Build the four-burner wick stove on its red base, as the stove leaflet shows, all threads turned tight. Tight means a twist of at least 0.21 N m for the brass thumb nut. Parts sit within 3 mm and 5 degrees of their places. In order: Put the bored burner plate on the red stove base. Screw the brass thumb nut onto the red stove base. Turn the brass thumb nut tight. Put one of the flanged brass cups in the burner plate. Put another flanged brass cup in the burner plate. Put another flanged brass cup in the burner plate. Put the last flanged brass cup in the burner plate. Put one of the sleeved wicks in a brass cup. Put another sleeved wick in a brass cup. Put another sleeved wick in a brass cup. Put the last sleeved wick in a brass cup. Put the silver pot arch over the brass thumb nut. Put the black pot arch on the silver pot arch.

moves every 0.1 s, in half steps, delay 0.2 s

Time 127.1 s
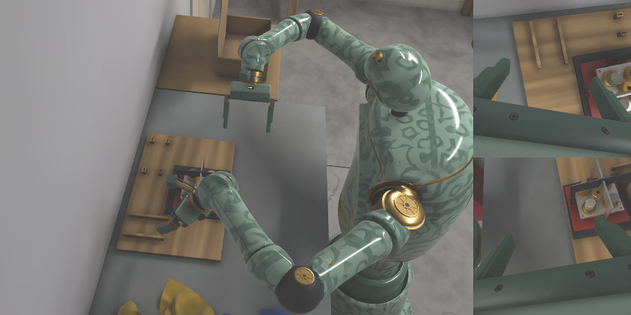C548 R520766507493568427400499508110e573737599 L473775441449582526546500589110e541728367

R500500500 L519476474
L507492491
hold
hold
hold
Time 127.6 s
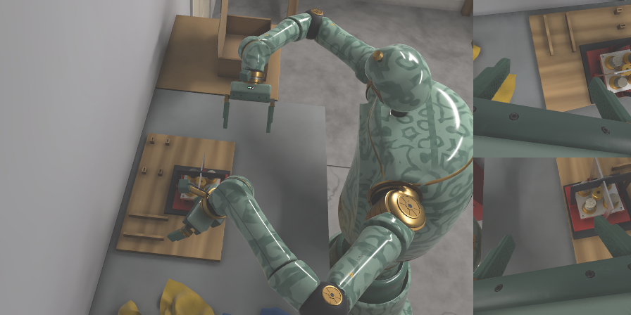C548 R520766507493568427400499508110e573737599 L479766431449582527546500589110e549726359

hold
hold
hold
hold
hold
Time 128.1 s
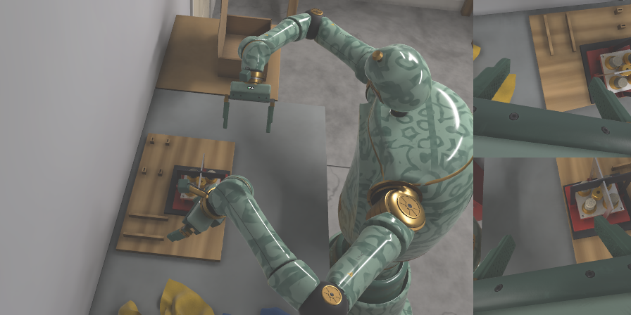C548 R520766507493568427400499508110e573737599 L479766431449582526546500589110e549726359

hold
hold
hold
hold
hold
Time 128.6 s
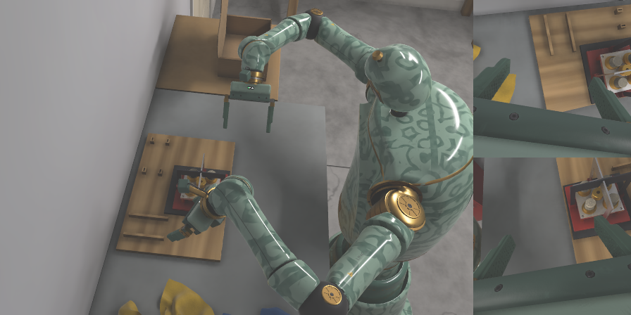C548 R520766507493568427400499508110e573737599 L479766431449582526546500589110e549726359

done
